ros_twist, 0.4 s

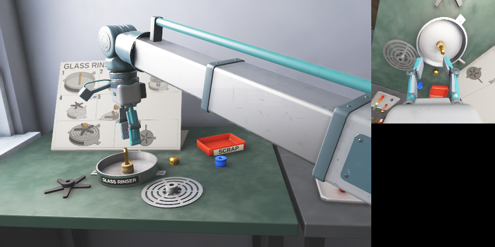R 843 -132 109, -1 0 -100, 93 -37 0, 46. Base. Camera 270 370 362, 59 -75 -29, -79 -61 -6

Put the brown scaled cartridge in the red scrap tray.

twist: {linear: {x: 0.032, y: -0.004, z: -0.125}, angular: {x: 0.00, y: 0.00, z: 0.00}}
gripper: {position: 0.046}
cmd_vel: {linear: {x: 0.000, y: 0.000}, angular: {z: 0.000}}
